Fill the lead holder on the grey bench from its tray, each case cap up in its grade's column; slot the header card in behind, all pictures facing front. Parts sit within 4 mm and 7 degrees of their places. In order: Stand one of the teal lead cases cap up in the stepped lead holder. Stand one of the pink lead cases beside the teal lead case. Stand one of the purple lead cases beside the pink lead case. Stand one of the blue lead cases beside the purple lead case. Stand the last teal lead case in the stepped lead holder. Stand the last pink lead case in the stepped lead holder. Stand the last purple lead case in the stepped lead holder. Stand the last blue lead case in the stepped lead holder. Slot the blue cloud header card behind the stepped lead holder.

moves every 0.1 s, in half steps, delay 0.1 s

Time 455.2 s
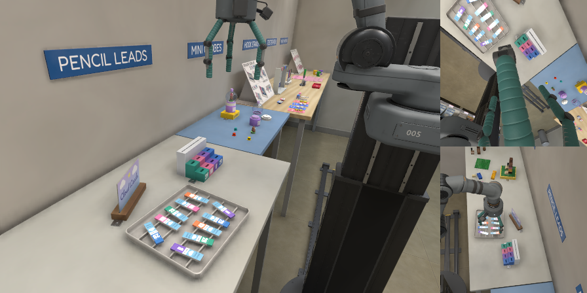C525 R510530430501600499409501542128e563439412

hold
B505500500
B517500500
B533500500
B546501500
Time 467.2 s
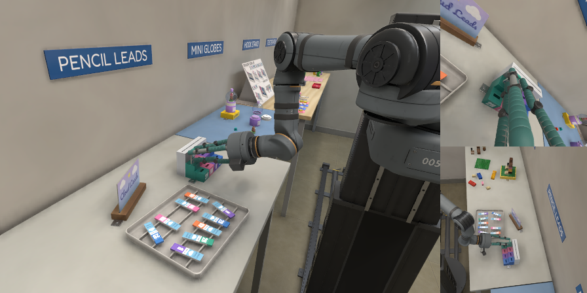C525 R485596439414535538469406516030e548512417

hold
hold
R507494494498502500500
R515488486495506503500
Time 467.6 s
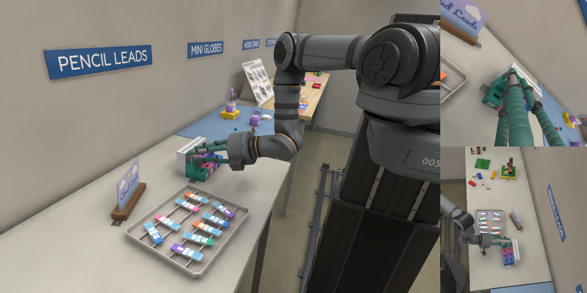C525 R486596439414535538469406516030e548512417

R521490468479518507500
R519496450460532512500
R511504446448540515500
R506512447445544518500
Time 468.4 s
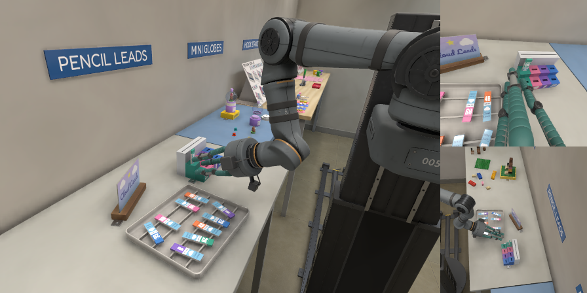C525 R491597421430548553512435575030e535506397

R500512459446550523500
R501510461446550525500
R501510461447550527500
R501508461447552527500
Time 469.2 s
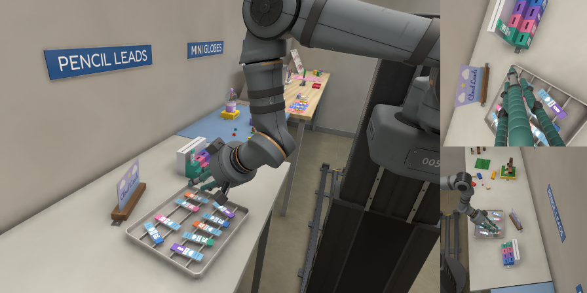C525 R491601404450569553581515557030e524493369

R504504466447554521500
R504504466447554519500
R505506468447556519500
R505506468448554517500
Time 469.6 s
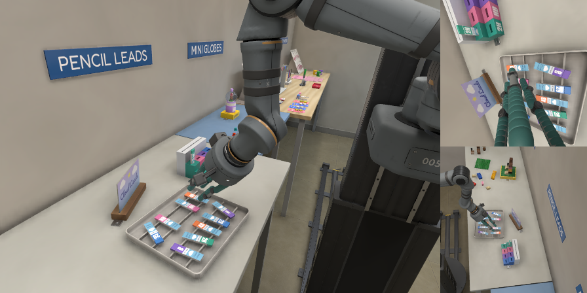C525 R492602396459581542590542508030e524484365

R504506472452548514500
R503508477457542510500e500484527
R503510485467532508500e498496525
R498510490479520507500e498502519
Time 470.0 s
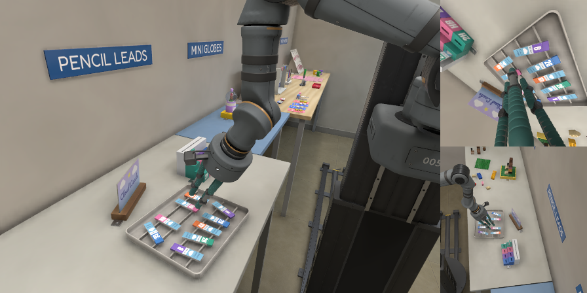C525 R493604391463588529582546466030e525480367

R499508494489510505500
R500506498
R499504502498500500500
hold
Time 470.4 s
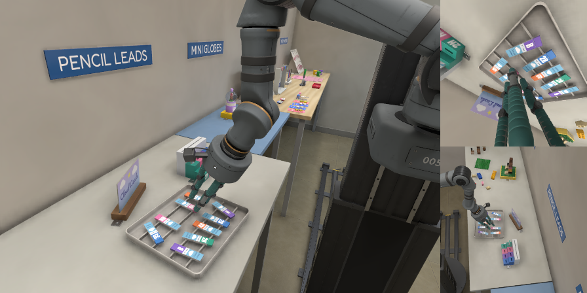C525 R493606390463590523576544453030e524480370

hold
hold
hold
R493512504
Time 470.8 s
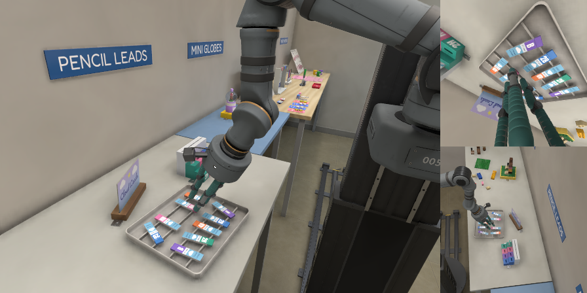C525 R493606390463590523576544453030e524480371

R486522510
R486524510
R491520506
R497512503
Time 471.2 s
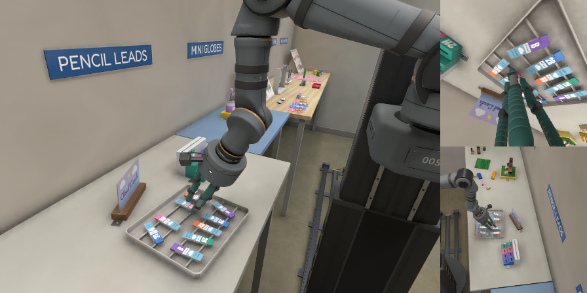C525 R490610391463590523577544453030e522484372

R497508503
hold
hold
hold
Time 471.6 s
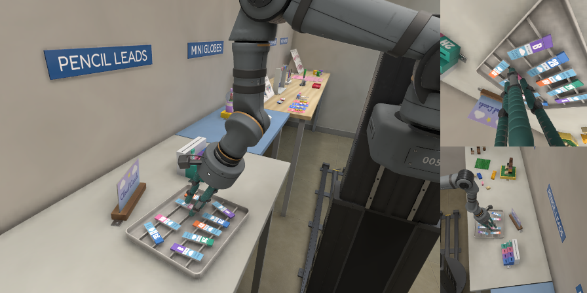C525 R489611392463590523577544453030e522486373

hold
R501502498498500499488
hold
hold
hold
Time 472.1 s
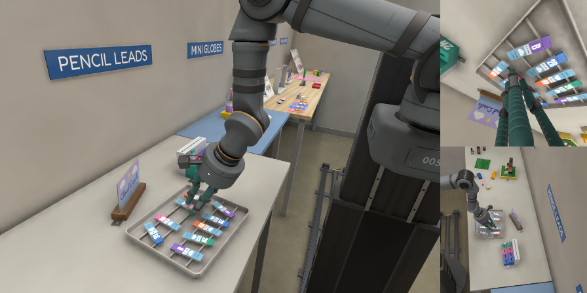C525 R490612392463590522577543452024e521486373

hold
R502498501502498500500
R503492505504494499506
R505486511509488496500
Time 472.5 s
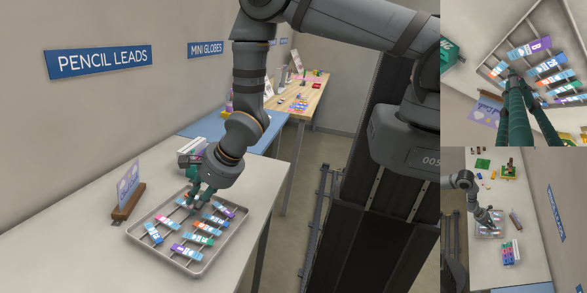C525 R490611392463590522577543453023e522486373

R511480526520470489500
R516476539529454485500
R516476548533446484500
R516478548535444481500
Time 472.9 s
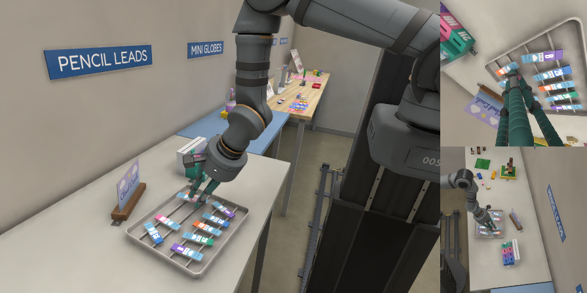C525 R492607397464589527588542477023e523482374

R513478546536442481500
R513480546536440481500
R511482545537440483500
R511480545537440483500
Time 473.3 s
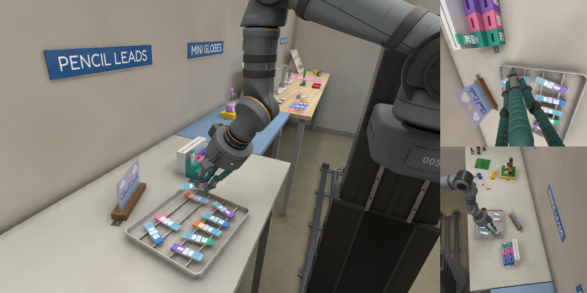C525 R495603407462586534592529527023e526480380

R508480543538440480500
R508482543538440480500
R506482542538440480500
R504482542539442482500
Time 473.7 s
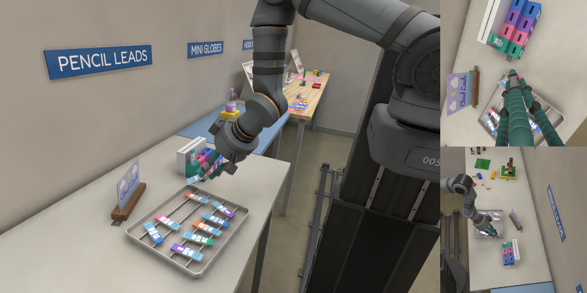C525 R497598417457582539571504571023e531479386

R502480541541442482500
R502480541541442482500
R502482541543442483500e526504541
R499482539543442483500e527508543
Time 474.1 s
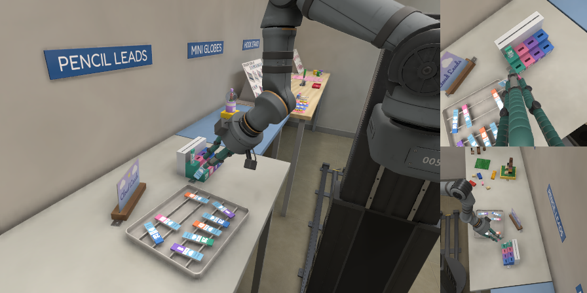C525 R498594426450576542532471590023e536479393

R497482540545444483500e528512538
R495482538546444485500e530512538
R493482537548446486500
R491482539551448488500
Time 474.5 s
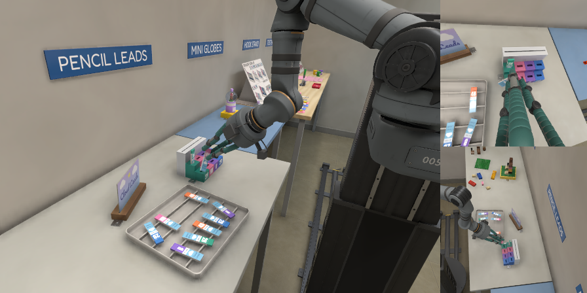C525 R497590434440568542489440580023e542481402

R489482540553448491500
R484482537552450494500
R479486534548458501500
R477492530541466507500
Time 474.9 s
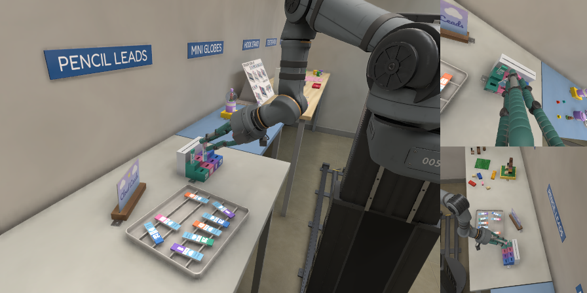C525 R494586443428556541459418541023e549486409

R480502521523480509500
R487510514506494509500
R491510504
R496506501499500502500
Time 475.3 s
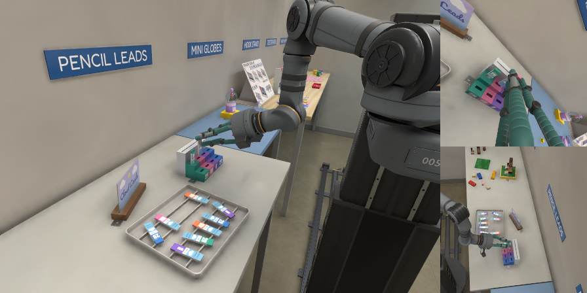C525 R490587448419544538459410517023e552495415

hold
hold
hold
hold
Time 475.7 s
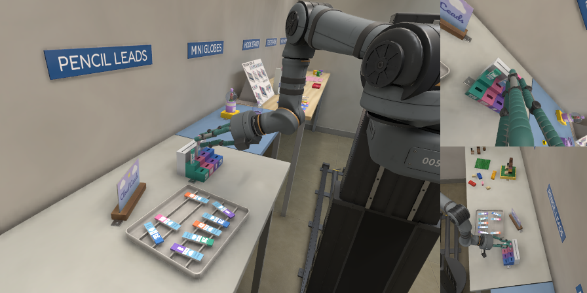C525 R489587448418544537460410518023e552496415

hold
R500506500498500500500
R500512500
R500512500
R500512500
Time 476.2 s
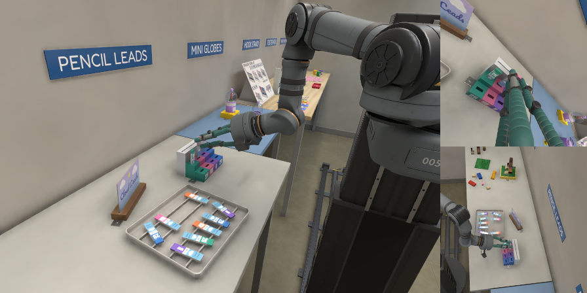C525 R489589448418544537460410519023e552497416

R500516500
R500520500
R500520500
R500522500
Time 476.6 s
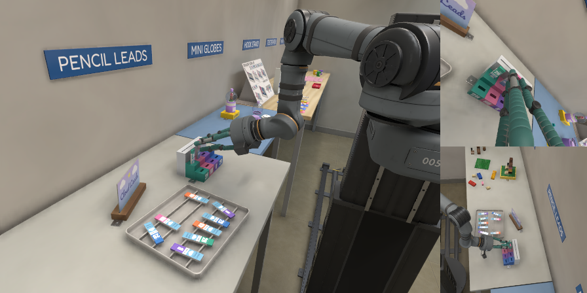C525 R489592448418544537460410519023e552501416

R500518500
R502512500
R500506502
R500502502
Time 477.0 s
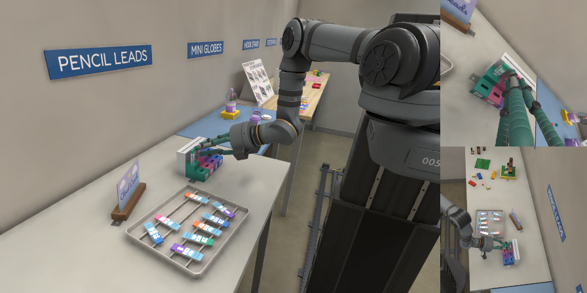C525 R489596448418544537460410519023e551504417

hold
hold
hold
R500500498500500500510
R500500500500500500507
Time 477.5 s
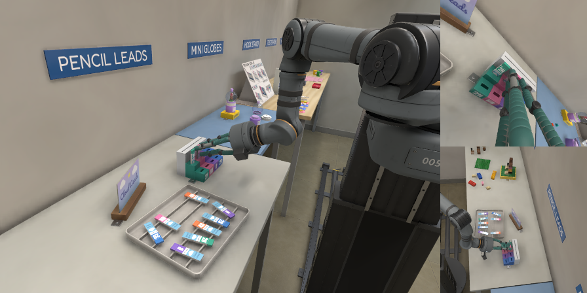C525 R489596448418544537460410519023e551505417

hold
hold
hold
hold
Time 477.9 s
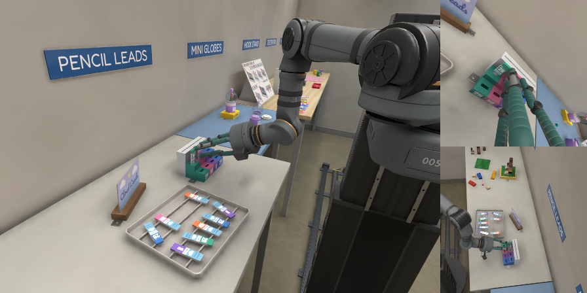C525 R489596448418544537460410519030e551505417

hold
R507494494500500498500
R513486486499500496500
R518484465494500485500
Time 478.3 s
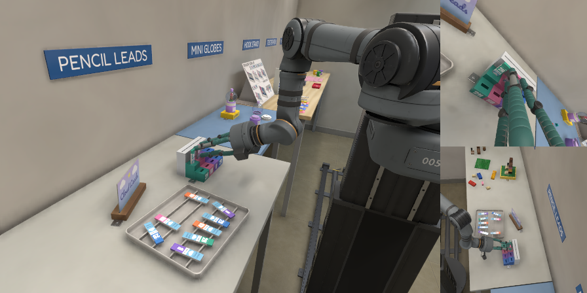C525 R490596448418544537460410519030e552504417

R519488442489500472500
R510498423486500460500
R501508411485500454500
R492514409482500453500
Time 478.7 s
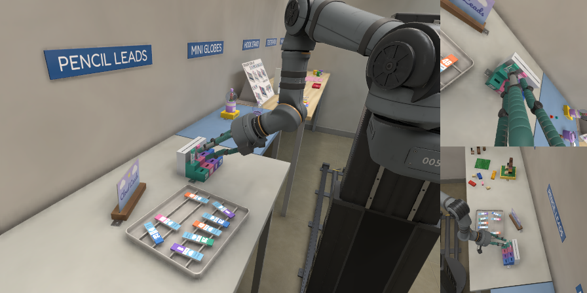C525 R494593439426558534447418524030e548489409

R489516412480500453500
R487518415483500455500
R486516417483500457500
R484514416482502459500
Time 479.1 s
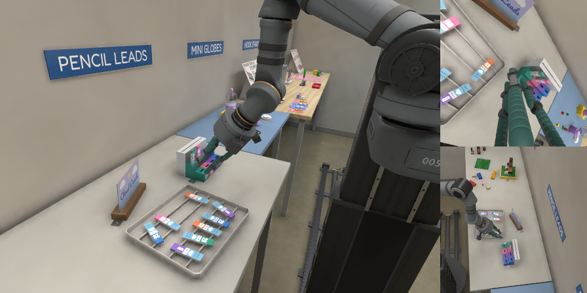C525 R492596418453585524421448533030e534475392

R483514420485502463500
R483514422485500465500
R484514419483500465500
R485514421484502467500
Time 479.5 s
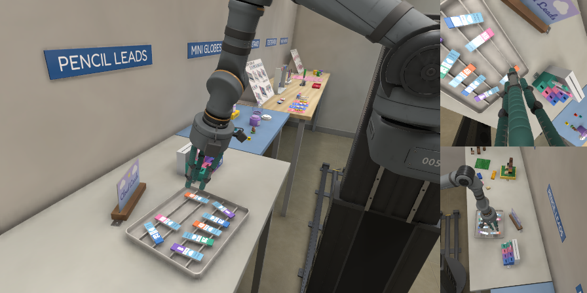C525 R489599400480597513411476538030e521473378

R484514419484502469500e448526465
R484512416484500469500
R485512411482500469500
R485512413483500471500
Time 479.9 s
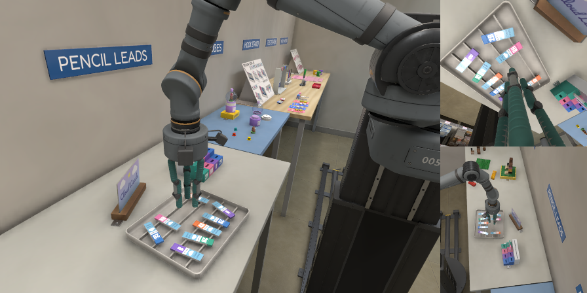C525 R485602382505600502408503540030e510477370

R484512417483500473500
R488510427484500477500
R491510436487500482500
R495510456491502488500
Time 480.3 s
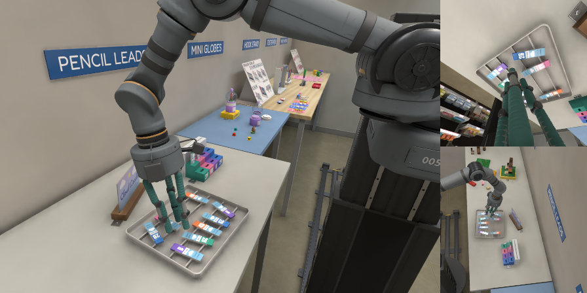C525 R482604364525596491412527538030e501488364

R498510474494502493500
R499508488
R501504496498500500500
hold
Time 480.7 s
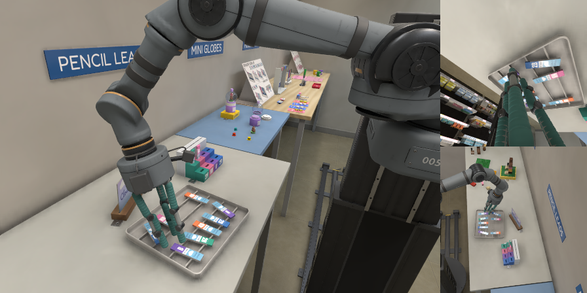C525 R481606358532594487414534538030e498494362

hold
hold
hold
hold
R504508499
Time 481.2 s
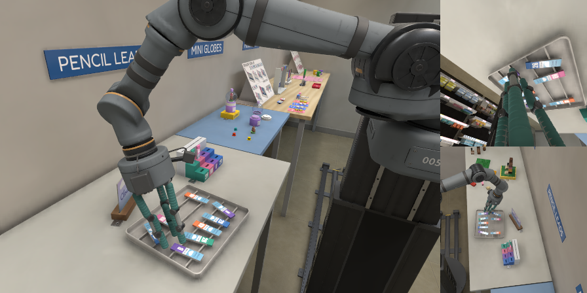C525 R481606357531594487414534537030e498494362

R506514499
R508516498
R506516499
R506514499
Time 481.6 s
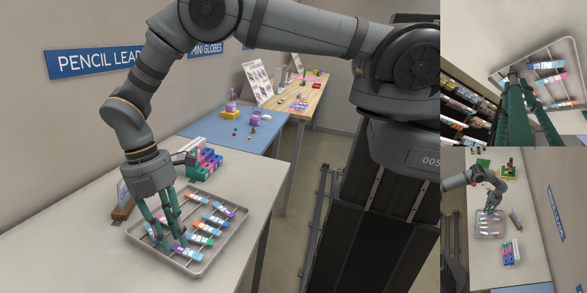C525 R482609357531594486414534537030e498495362

R504510499
hold
R500502500
hold
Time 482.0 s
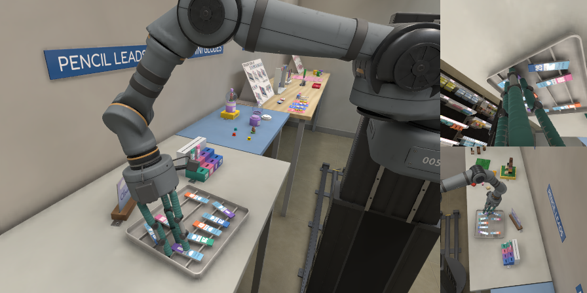C525 R483611357531594486414534537030e498496362

hold
R498500500500500500489
R496500501
hold
hold
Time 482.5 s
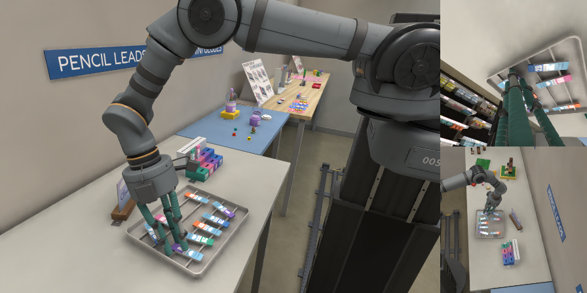C525 R483611357531594486414534537024e498497362

hold
hold
R501492506500500500505
R503480514
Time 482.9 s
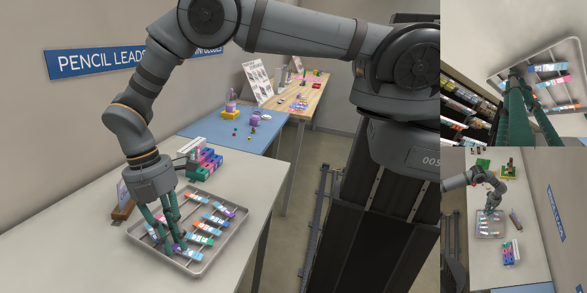C525 R483611357531594486414534537023e498497362

R509468539504500499500
R517462568508500500500
R523460593510500506500
R527460609513500511500
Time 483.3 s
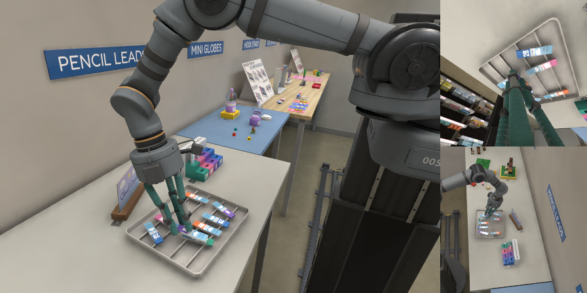C525 R485604368530595490413531539023e500490366

R526464613516500517500
R526468613520498522500
R523470612521496526500
R521472610522496530500
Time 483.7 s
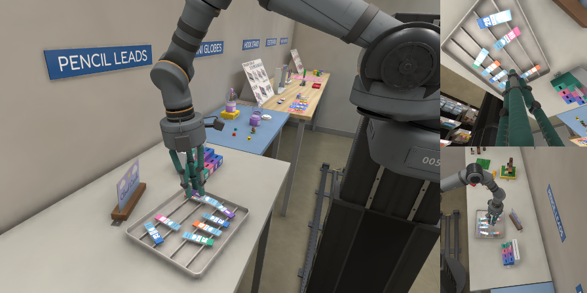C525 R491596393515599501410513541023e509476377

R518474607520496532500
R516476601519496535500
R513480594519496536500
R509482588519496536500
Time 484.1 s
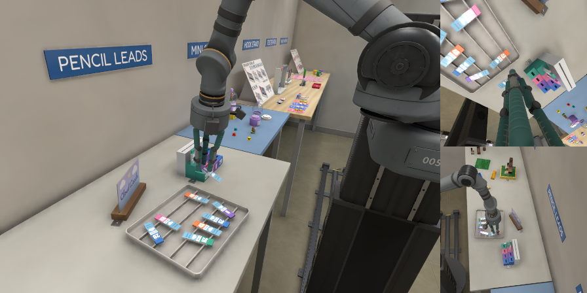C525 R494592413493599514408488539023e522467386

R508484583517496537500
R506484577516496539500e550506562
R503486573516498541500e546516571
R503488569516498541500
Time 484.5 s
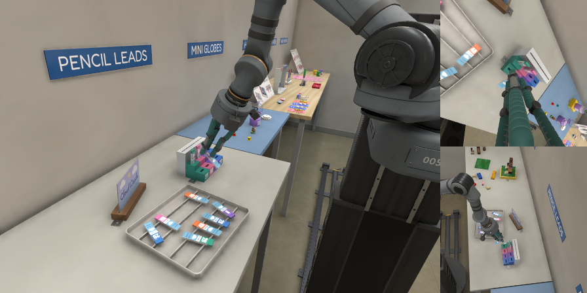C525 R496588433462588527417454532023e534466397

R500490566515496544500
R498490560515496546500
R495494557514496548500
R494496553514496550500
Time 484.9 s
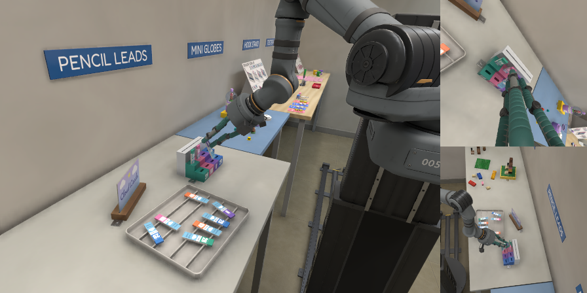C525 R496586447435568534436427524023e545475412

R492500543513498546500
R491504531512500540500
R491506521510500531500
R495508512505500519500
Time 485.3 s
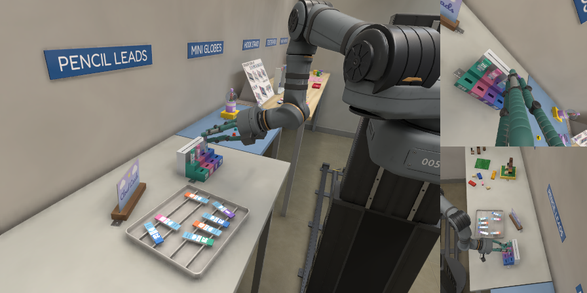C525 R494586455417541538462409516023e555495425

R497508505502500510500
R499504502
hold
R500502500
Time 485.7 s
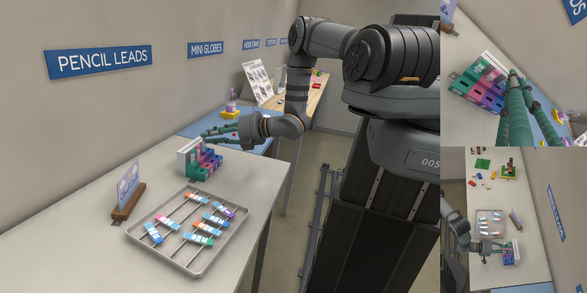C525 R494587457415534539469406514023e557503428

hold
hold
hold
R498506500498498500500
R498512500
